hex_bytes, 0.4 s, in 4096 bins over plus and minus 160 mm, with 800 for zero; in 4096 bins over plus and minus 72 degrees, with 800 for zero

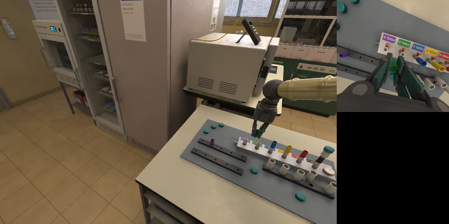R 441 520 593, 0 100 0, 87 0 -49, 14. Base. Camera 672, 0 56 83, 100 0 0

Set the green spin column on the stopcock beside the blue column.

8A594F927800800800EDF800800800
